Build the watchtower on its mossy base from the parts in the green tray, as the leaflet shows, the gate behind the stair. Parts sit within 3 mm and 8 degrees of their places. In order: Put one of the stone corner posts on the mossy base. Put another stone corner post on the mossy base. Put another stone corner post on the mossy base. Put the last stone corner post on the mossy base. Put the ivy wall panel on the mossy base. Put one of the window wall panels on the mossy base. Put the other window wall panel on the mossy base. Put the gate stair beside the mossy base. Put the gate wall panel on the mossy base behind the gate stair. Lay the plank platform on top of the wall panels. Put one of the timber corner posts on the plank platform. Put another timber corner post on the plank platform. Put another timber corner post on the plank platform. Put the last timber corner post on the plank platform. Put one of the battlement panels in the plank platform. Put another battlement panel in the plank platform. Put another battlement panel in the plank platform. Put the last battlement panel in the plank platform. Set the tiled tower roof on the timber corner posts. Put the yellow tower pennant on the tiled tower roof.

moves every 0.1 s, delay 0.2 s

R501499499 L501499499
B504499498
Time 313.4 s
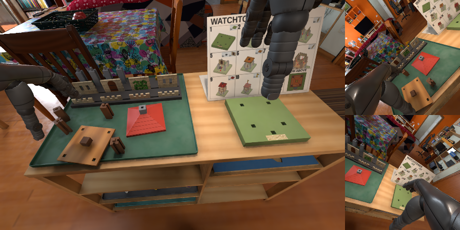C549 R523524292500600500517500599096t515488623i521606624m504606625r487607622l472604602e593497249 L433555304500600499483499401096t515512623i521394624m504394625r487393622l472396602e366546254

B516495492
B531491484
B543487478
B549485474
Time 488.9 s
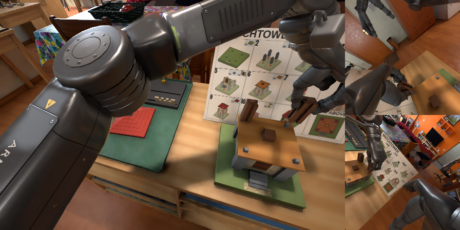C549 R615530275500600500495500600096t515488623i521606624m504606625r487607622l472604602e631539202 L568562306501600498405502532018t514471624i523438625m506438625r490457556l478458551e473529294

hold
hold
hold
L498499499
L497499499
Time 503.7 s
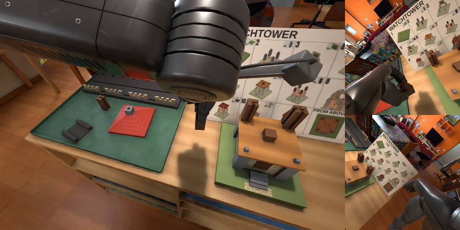C549 R616529275500600500495500600096t515488623i521606624m504606625r487607622l472604602e631539202 L514564306502600501488501401019t516472624i524438626m507438625r490457556l478458551e429501287

L551494474500505500500
L551494474500505499500
L552495474501504499500e551512497
L550496475501504499500e550523501
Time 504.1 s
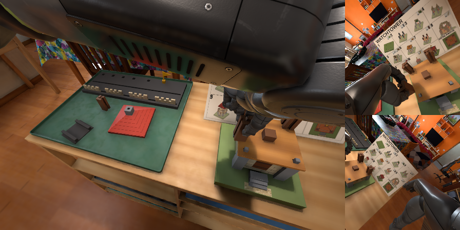C549 R615529275500600500495500600096t515488623i521606624m504606625r487607622l472604602e631539202 L538562294502600501480501402019t516472624i524438626m507438625r490457556l478458551e455499285

L546498476500504499500e546521497
L536502481500504499500
L524504487
L511505493
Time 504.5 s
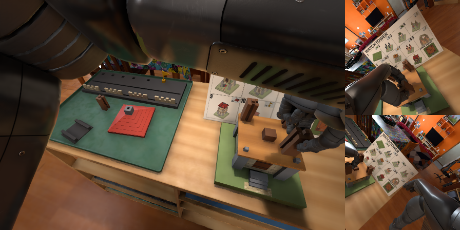C549 R615529275500600500495500600096t515488623i521606624m504606625r487607622l472604602e631539202 L555561286502600501476501403019t516472624i524438626m507438625r490457556l478458551e470505284

L503501498
hold
hold
hold
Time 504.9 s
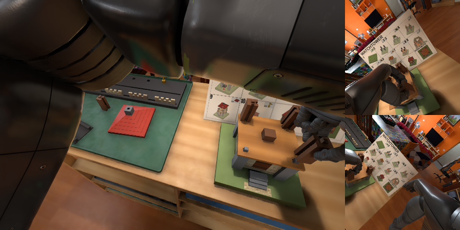C549 R615529275500600500495500600096t515488623i521606624m504606625r487607622l472604602e631539203 L560563284503600501474502403019t516472624i524438626m507438625r490457556l478458551e476507282

hold
hold
L498499499
hold
L498499499
hold
hold
Lt502482495i499509497m499508497r500502501
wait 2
Lr500502501
hold
Lr500502501
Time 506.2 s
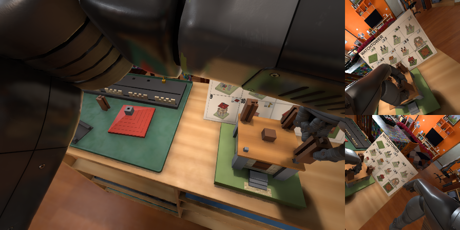C549 R615529275500600500495500600096t515488623i521606624m504606625r487607622l472604602e631539203 L560563284503600501474502403019t516472624i524438626m506437625r490461558l478458551e476507282

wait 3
L498499499500501500500
L498500499499503501500
L498501499499503501500
hold
L498501499
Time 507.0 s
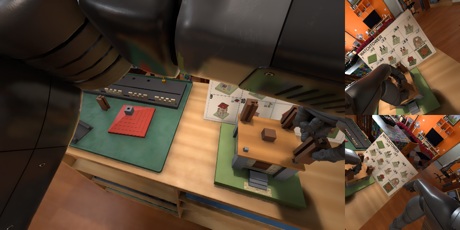C549 R615529275500600500495500600096t515488623i521606624m504606625r487607622l472604602e631539203 L560564283502600500472501404019t516472624i524438626m506437625r490461558l478458551e476507282

L498503500
L499505500
L499505499
L499505499
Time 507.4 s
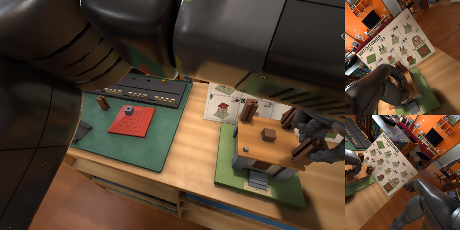C549 R615529275500600500495500600096t515488623i521606624m504606625r487607622l472604602e631539203 L560565284502600500471501404019t516472624i524438626m506437625r490461558l478458551e475508283

L499505499
L499505499
hold
hold
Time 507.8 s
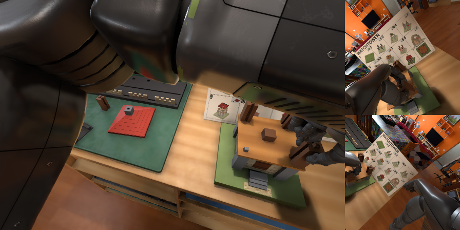C549 R615529275500600500495500600096t515488623i521606624m504606625r487607622l472604602e631539202 L560567283502600500471501404019t516472624i524438626m506437625r490461558l478458551e476509283

L499499499
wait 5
Lt501487497i499507498m500506498r500501501
L499498500t500496499i500502499m500502499r500501500
L499497500t500501500i500499500m500499500r500499500
Lt500501500i500498500m500498500r500499500
L499497499t500502500i500498500m500498500
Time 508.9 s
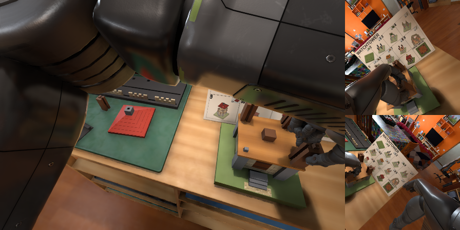C549 R615529275500600500495500600096t515488623i521606624m504606625r487607622l472604602e631539203 L560568283502600500471501404020t516473624i524437626m507437626r490462558l478458551e476509284

L498495499t500502500i500498500m500498500
L496484501t500506500i500492500m500494500r500500502l500501501
L491473504t500507500i499490500m500491500l500502504
L477469511500501500500t500505500i499492500r500499504l500501503
